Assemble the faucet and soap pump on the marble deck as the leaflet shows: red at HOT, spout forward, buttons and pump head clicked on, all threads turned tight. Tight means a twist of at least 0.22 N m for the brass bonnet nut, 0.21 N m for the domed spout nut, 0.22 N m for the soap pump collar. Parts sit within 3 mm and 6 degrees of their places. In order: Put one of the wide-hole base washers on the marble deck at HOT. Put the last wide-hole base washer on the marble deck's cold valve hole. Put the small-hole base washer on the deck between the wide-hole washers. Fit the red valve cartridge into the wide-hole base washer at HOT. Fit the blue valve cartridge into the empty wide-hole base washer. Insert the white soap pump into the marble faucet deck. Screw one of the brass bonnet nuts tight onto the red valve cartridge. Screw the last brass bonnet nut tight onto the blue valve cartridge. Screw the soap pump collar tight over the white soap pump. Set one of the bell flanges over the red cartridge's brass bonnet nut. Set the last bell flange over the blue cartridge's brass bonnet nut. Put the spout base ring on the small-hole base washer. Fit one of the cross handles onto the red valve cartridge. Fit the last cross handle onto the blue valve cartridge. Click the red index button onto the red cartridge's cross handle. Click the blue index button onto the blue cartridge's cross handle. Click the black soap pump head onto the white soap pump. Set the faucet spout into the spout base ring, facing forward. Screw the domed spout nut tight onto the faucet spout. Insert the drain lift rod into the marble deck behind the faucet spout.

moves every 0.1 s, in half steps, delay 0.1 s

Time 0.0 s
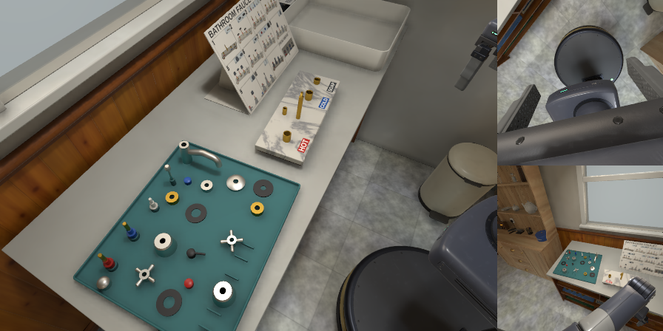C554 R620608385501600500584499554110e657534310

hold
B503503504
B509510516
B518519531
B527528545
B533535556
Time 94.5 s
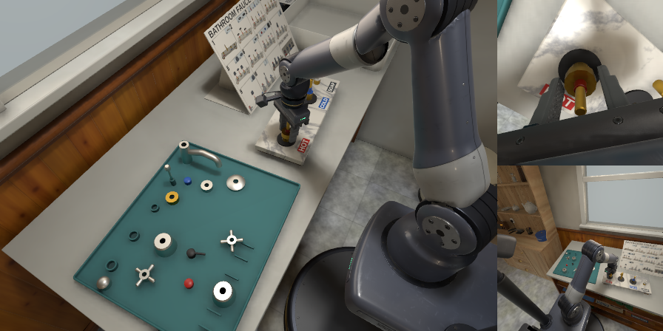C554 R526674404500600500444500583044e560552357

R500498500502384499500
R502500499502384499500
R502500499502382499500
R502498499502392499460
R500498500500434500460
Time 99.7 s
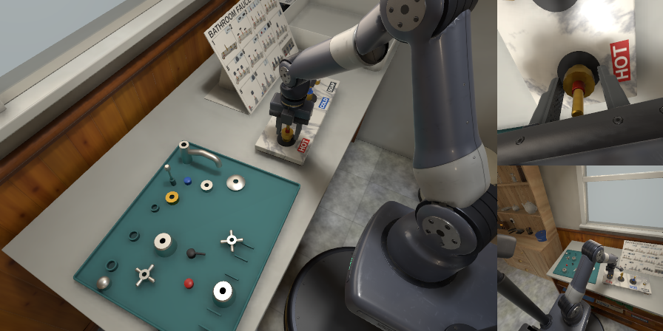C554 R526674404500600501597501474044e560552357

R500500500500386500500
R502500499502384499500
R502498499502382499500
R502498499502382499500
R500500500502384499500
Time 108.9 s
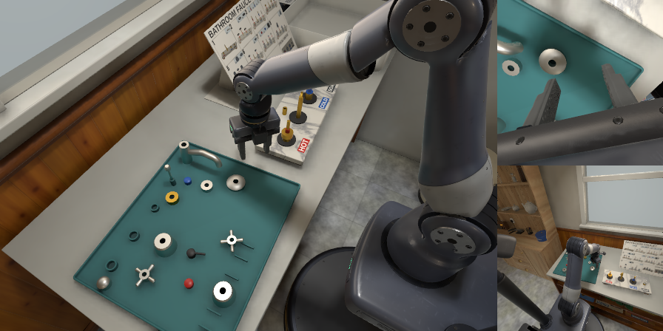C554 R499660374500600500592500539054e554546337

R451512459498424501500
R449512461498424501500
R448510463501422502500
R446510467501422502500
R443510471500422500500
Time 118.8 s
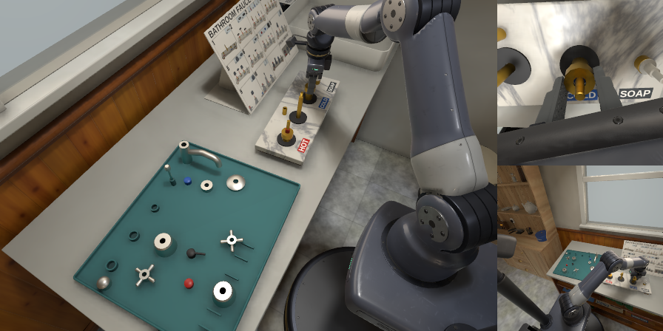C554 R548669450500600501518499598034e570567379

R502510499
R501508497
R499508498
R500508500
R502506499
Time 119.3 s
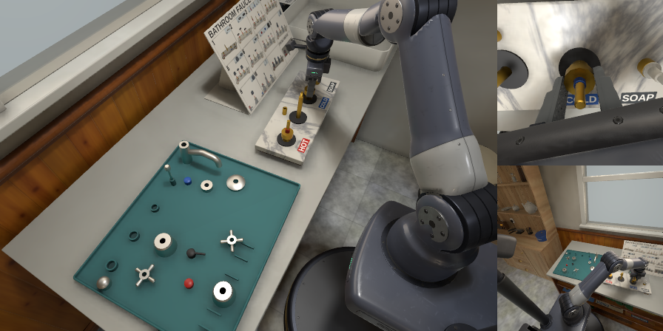C554 R548673450501600501518499598035e570568380

hold
hold
R499502498500548500500
R499502498501598502500
R499502498501616502500
R499502498499618503500
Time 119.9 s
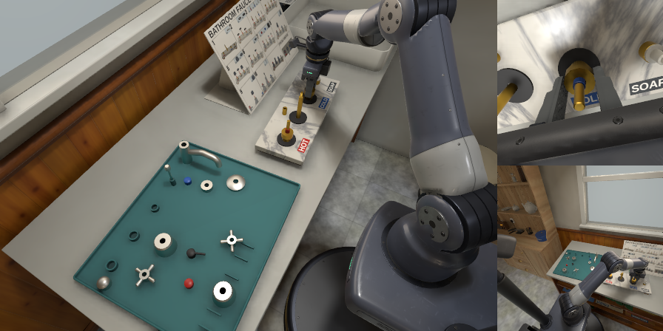C554 R548673450501600501551499586034e570569380

R499502498499618503500
R499502498499618503500
R499502498499620503500
R500502500499620503500
R500502500499618503500
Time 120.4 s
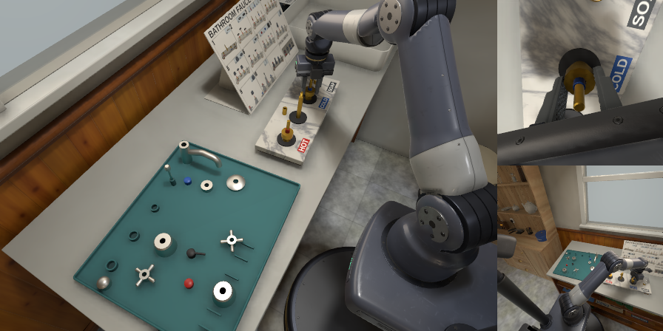C554 R547673450501600501600499493034e569569380

R500502500502618503500
R500502500502618503500
R500502500501618502500
R501502502501618502500
R503502501501618502500
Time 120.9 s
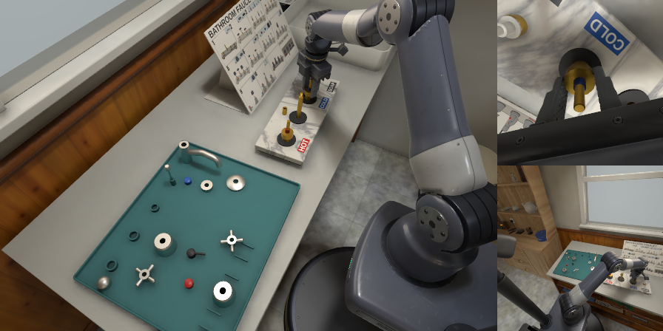C554 R547673450501600500538500408034e569569381

R503502501502618503500
R503502501501620502500
R502502499501620502500
R503502498501610502510
R503502498500570500500
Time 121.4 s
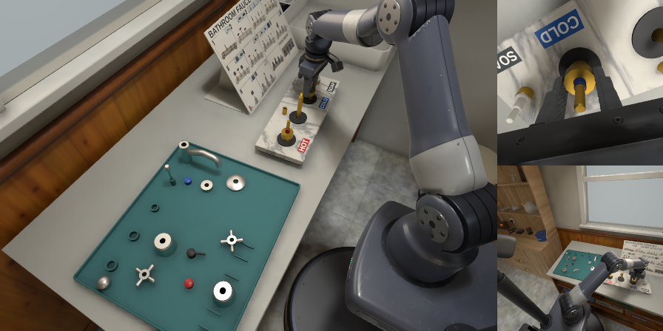C554 R547673451500600501434501425034e570569381

hold
hold
R499498498501492502500
R499498498500452500500
R502498499500406500500
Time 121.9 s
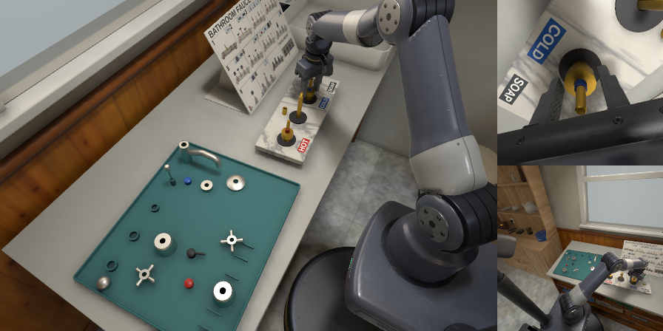C554 R547674450500600501416501446044e570569381

R501498497500386500500
R501498497502384499500
R501500497502382499500
R501500497501382497500
R501498497499382498500
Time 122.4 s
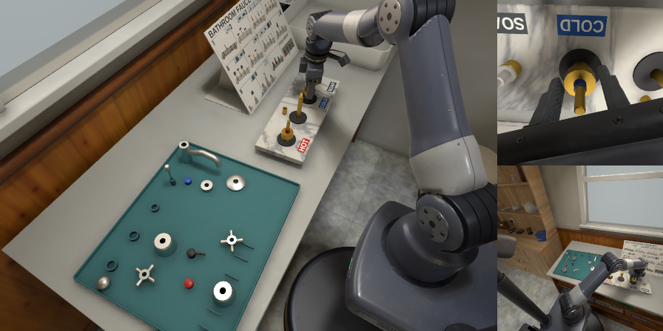C554 R547674450500600501500501400044e570569381

R501498497500384500500
R502500499500384500500
R502500499502382499500
R502498499502382499500
R501498497501382497500
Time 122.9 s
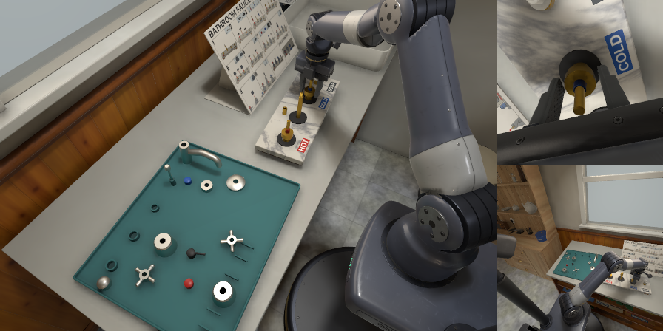C554 R547674450500600501589500455044e570569381

R502498499499384498500
R502500499499384498500
R502500499502384499500
R501498497502382499500
R501498497500384500500
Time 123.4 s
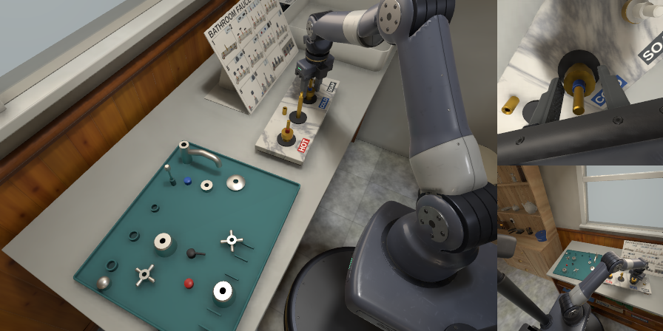C554 R548674450500600501580499560044e570569381

R500500500499384498500
R500500500501382497500
R500498500502382499500
R502498499500382500500
R502498499500382500500
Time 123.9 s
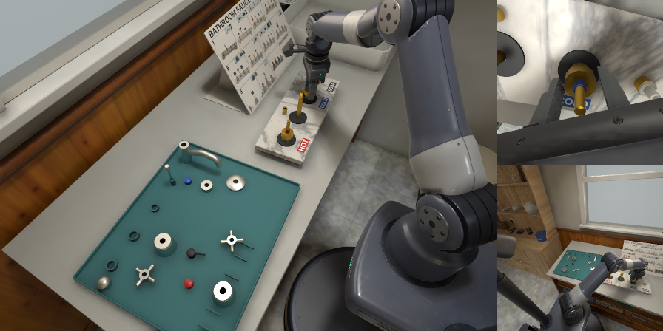C554 R547674450500600501482499598044e570569381

R501498497502382499500
R501498497502384499500
R501500497502384499500
R500500500502392499460
R500498500500432500460
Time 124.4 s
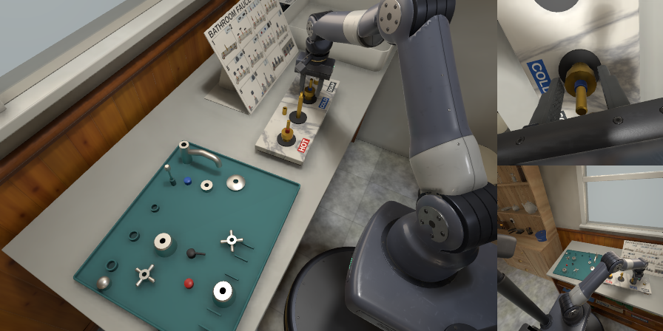C554 R548674450500600501404500528044e570569381

R501498497500476500460
R501498497500496500500
hold
hold
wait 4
R501498497500550500500
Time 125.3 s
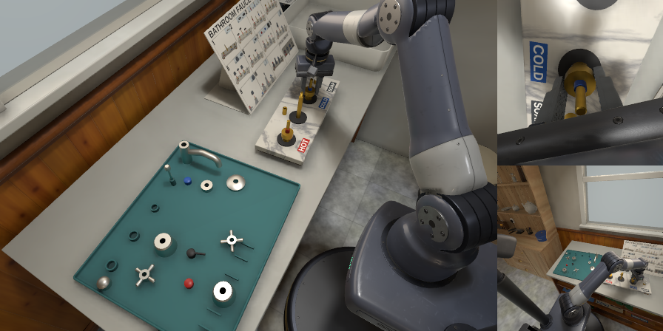C554 R547674450500600501400500498035e570569381

R501498497500598500500
R501498497498616501500
R501498497499616503500
R501498497499618503500
R501498497501618502500
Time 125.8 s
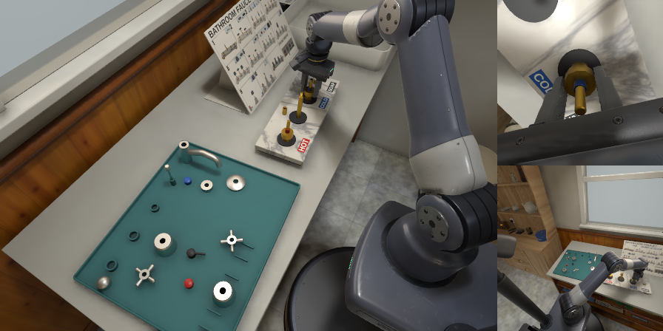C554 R547674450500600501429500570035e570569381

R501498497501618502500
R501498497501618502500
R501498497501616502500
R501498497499616503500
R501498497499618503500
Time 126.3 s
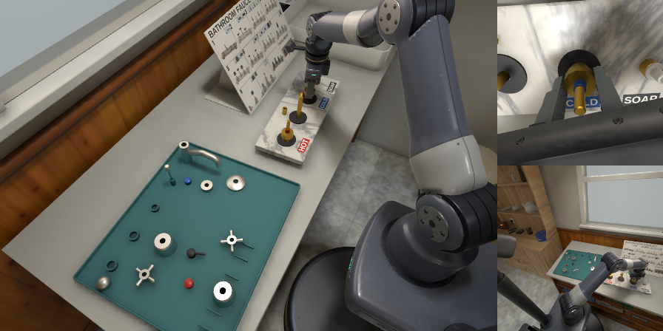C554 R548674450501600501531499595035e570569381

R501498497499618503500
R501498497499618503500
R501498497499618503500
R501498497499618503500
R501498497499616503500
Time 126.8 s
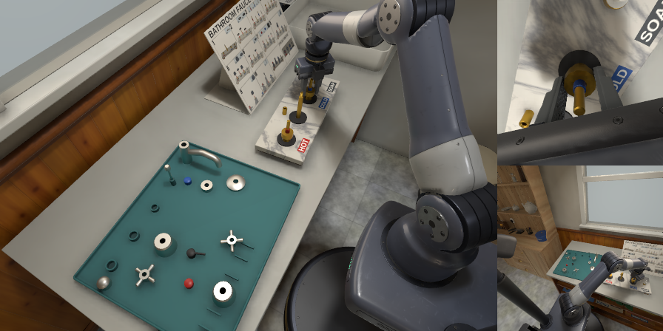C554 R547674450501600501599499514035e569569381

R502498499499616503500
R502498499499616503500
R502498499501616502500
R502498499501618502500
R502498499501618502500
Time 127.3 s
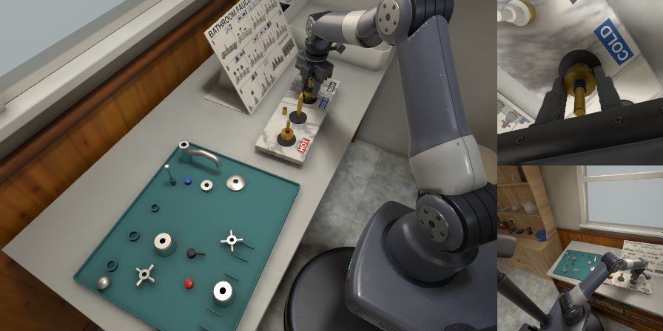C554 R547674450501600500557500418035e569570381

R502498499501618502500
R502498499501618502500
R502498499501618502500
R502498499501616502500
R502498499501608502510
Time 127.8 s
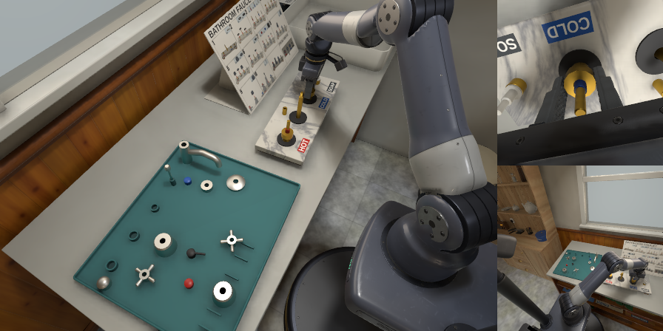C554 R547674450500600500451501413035e570570381

R501498497500568500509
R501498497
hold
R502500499500492500500
R502500499500452500500
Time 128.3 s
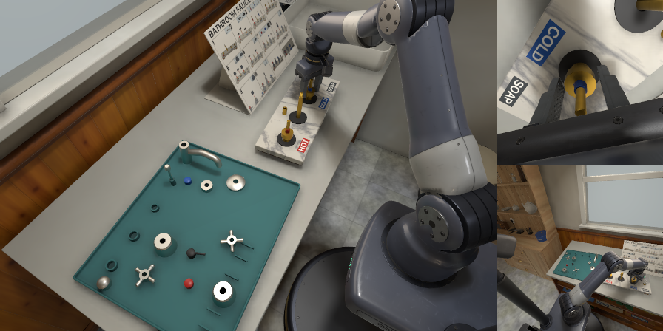C554 R547674450501600501414501448044e570569381

R501498497500406500500
R499498498502386499500
R499498498502382499500
R501498497500382500500
R502498499500384500500
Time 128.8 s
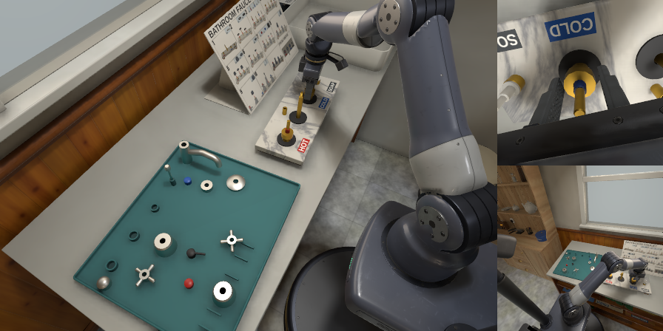C554 R547674450501600501478501402044e569569381

R502498499502384499500
R502500499502382499500
R501498497499384498500
R502498499499384498500
R500498500502384499500
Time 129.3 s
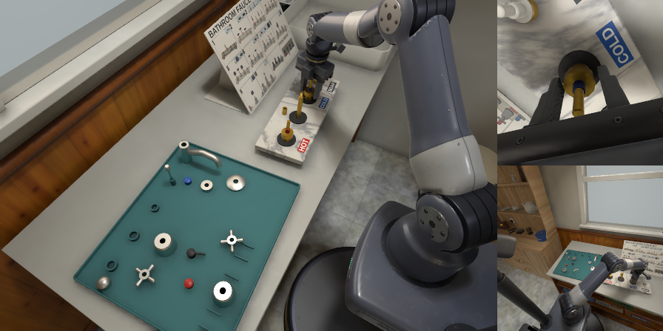C554 R548674450500600501577500437044e570569381

R501500497502384499500
R501498497501382497500
R500498500499382498500
R500498500500384500500
R501500497500384500500
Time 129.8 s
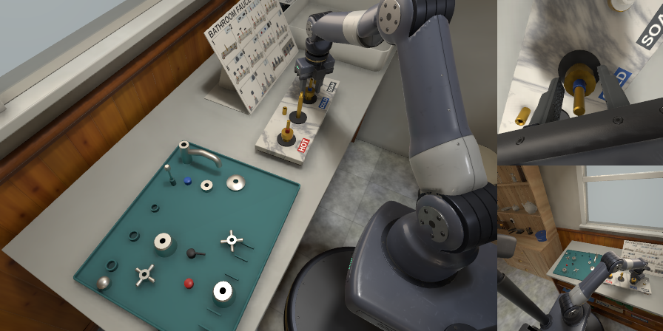C554 R547674450501600501591499541044e570569381

R501498497502382499500
R502498499502384499500
R502498499501384497500
R502500499501384497500
R499500498500382500500
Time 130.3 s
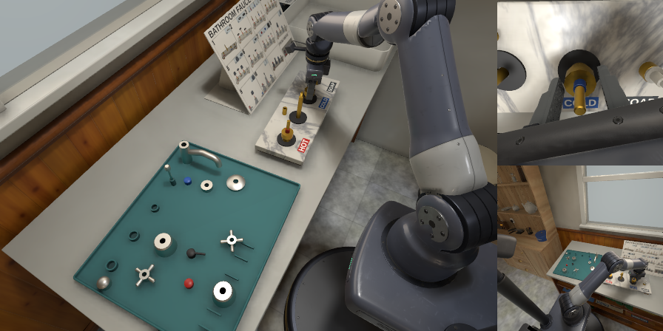C554 R548674450500600501505499600044e570569381

R501498497500384500500
R502498499502382499500
R502498499502382499500
R501498497501382497500
R499498498502390499460
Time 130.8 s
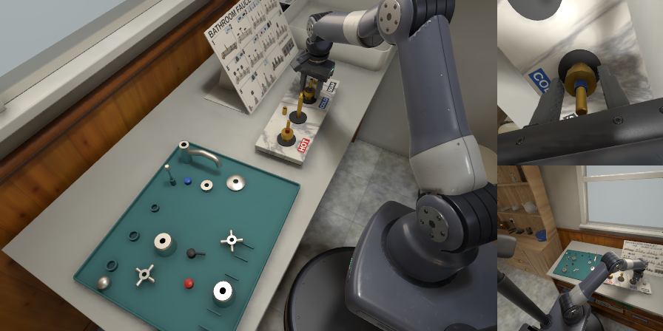C554 R548674450500600501413500549044e570569381

R499498498500434500460
R502498499500476500460
R502500499500496500464
hold
hold
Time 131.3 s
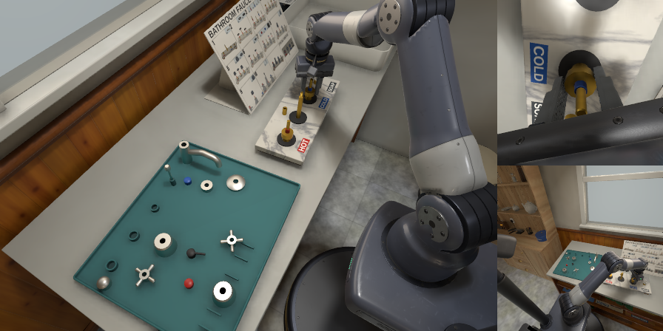C554 R547674450500600501400500498035e570569381

R502500499500550500500
R502500499500600500500
R502500499501616502500
R502500499499616503500
R502500499499618503500
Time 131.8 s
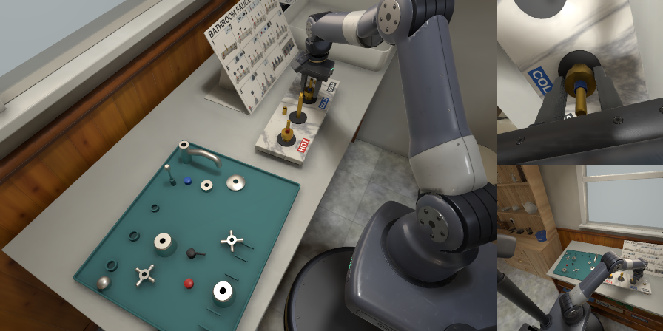C554 R547674450501600501422500562035e569569381

R502500499501618502500
R502500499501618502500
R503500498501616502500
R503500498501618502500
R503500498499618503500
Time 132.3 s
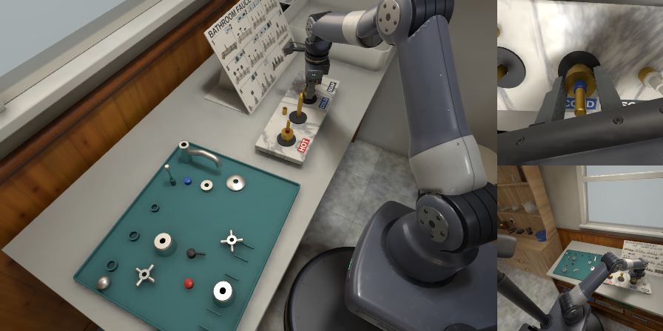C554 R547674450500600501521499598035e569570381

R502500496499616503500
R502500496498618501500
R502500496498618501500
R502500496498618501500
R502500496499616503500
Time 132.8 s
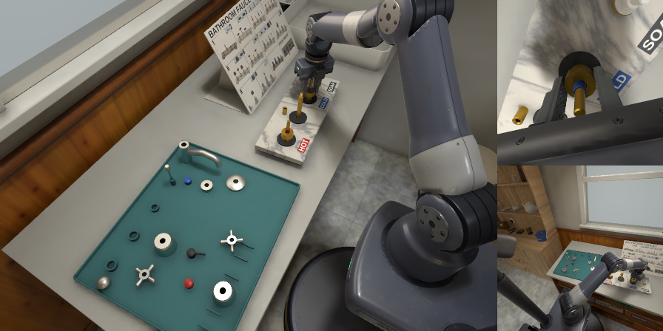C554 R547674450501600501597499525035e570569381

R502500496499618503500
R501498497499616503500
R501498497499618503500
R501498497499618503500
R501498497499618503500
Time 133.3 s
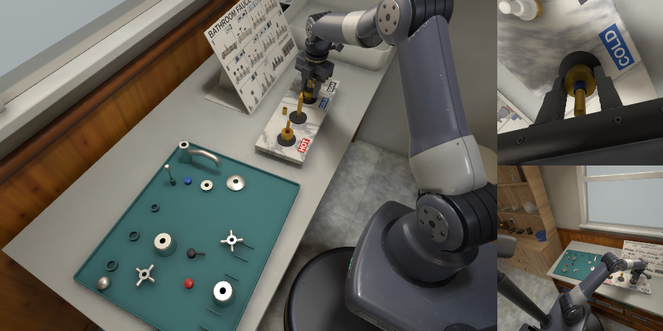C554 R548674450501600501565500424035e569570381

R501498497501616502500
R501498497501616502500
R501498497501618502500
R501498497501618502500
R499498498501616502500
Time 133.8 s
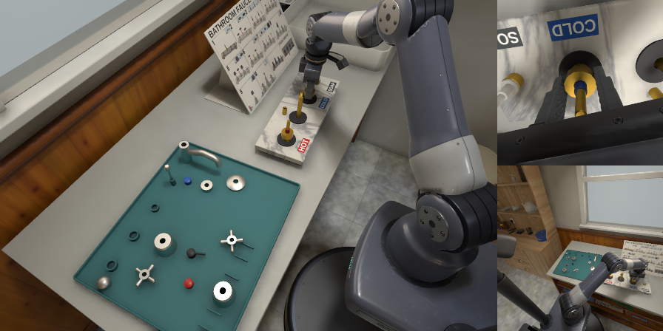C554 R548674450501600500461500408035e570570381

R499498498501608502510
R499498498501568502509
R502498499500524500500
R502500499
R502500499500492500500
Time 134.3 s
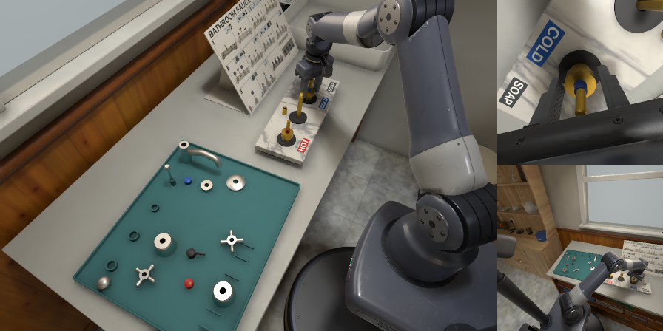C554 R548674450500600501414501449044e570570381

R499498498500450500500
R501498497502406499500
R501498497502388499500
R502498499500384500500
R500498500500382500500
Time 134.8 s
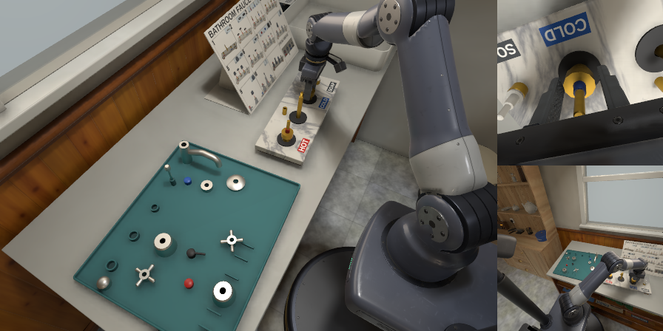C554 R547674450500600501467501406044e570569381

R502500499502382499500
R501500497502384499500
R499498498499384498500
R500498500499384498500
R502498499502382499500
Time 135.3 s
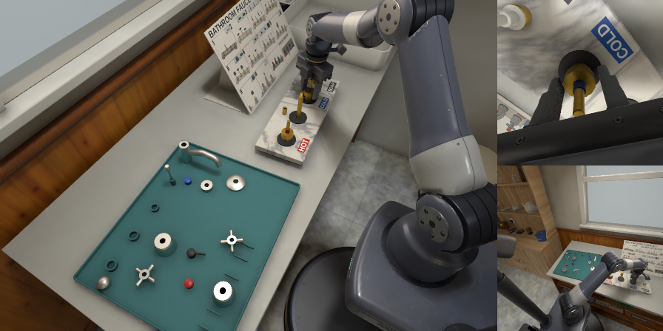C554 R547674450500600501569500428044e570570381

R502498499502382499500
R501498497499384498500
R501500497499384498500
R502500499502384499500
R502498499502382499500
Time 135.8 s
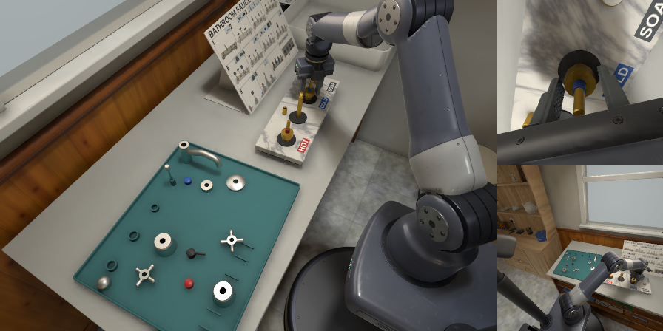C554 R547675450500600501595499530044e570570381

R499498498500384500500
R499498498499384498500
R502498499501382497500
R502498499502384499500
R501498497500384500500
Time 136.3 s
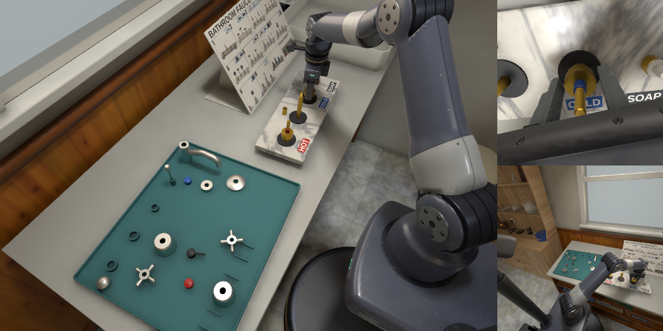C554 R547674450501600501515499599044e569570381

R501498497500384500500
R500500500502382499500
R502500499502382499500
R501498497501384497500
R502498499502384499500
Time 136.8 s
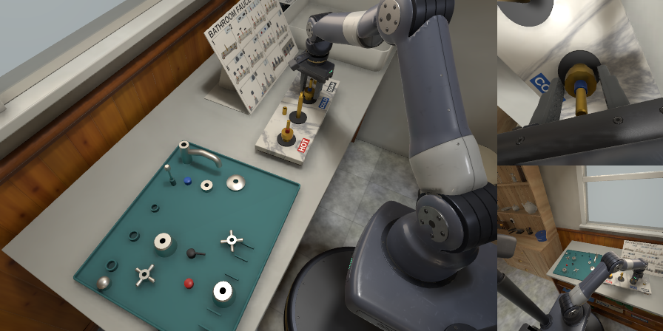C554 R548675450500600501418500558044e570570381

R500498500500392500460
R502498499500432500460
R501498497500476500460
R501498497500496500465
hold
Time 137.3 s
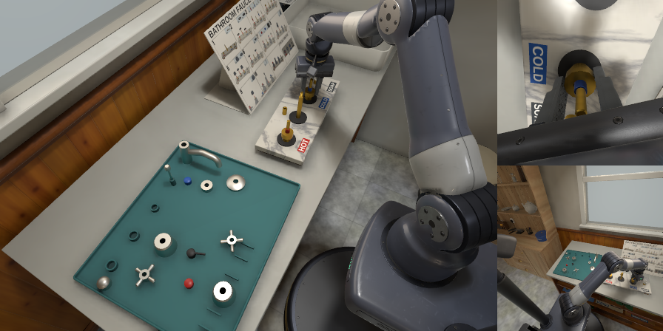C554 R547674450500600501400500498035e570570381

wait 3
R501498497500548500500
R501498497500594500500
R501498497500610500500
R501498497498612501500
R501498497499612503500
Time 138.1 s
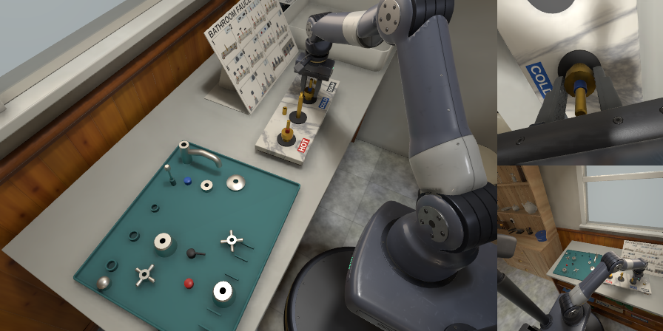C554 R547674450501600501414500552034e569570381

R501498497501612502500
R501498497501612502500
R501498497499612503500
R501498497499612503500
R501498497501612502500
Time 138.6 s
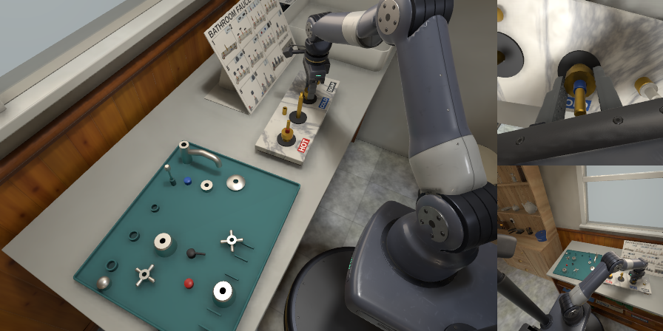C554 R547675450501600501504499600034e569570381

R501498497501612502500
R501498497501614502500
R501498497501612502500
R501498497499612503500
R501498497499612503500
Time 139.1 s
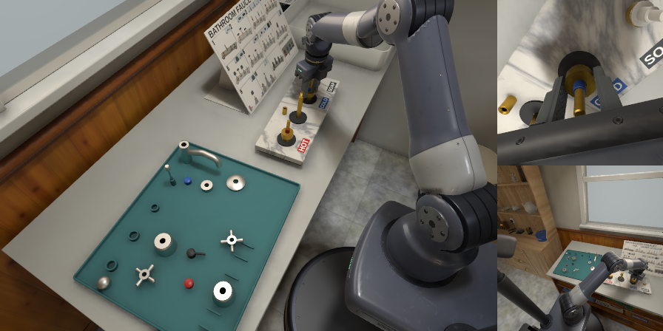C554 R547675450501600501589499546034e569570381

R501498497499608503500
R501498497499590503500
R501498497499568503500
R501498497499546503500
R501498497499532503500
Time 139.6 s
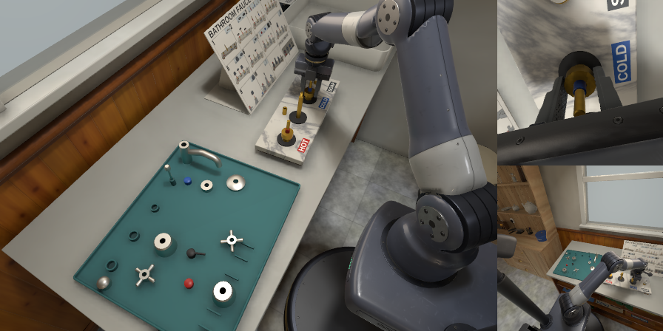C554 R547675450501600501591499460034e569570381

R501498497499524503500
R501498497501522502500
R501498497501522502500
R501498497501522502500
R501498497499522503500
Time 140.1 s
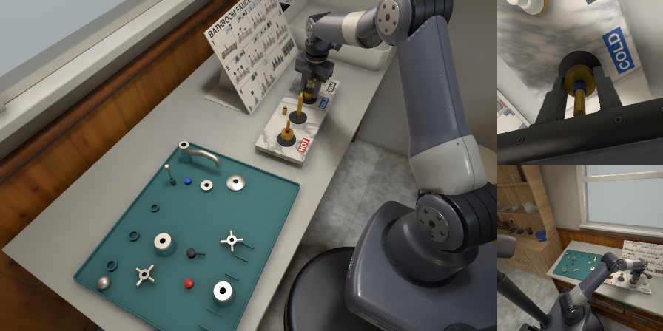C554 R547675450501600501578500438034e569570381

R501498497499522503500
R501498497501518502500
R501498497501512502500
R501498497501508502500
R501498497500498500500
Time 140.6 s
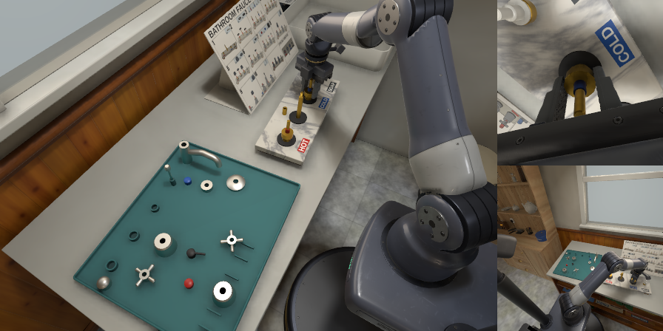C554 R547675450501600501567500426034e569570381

hold
hold
hold
hold
R501498497500508500500
R501498497500516500500
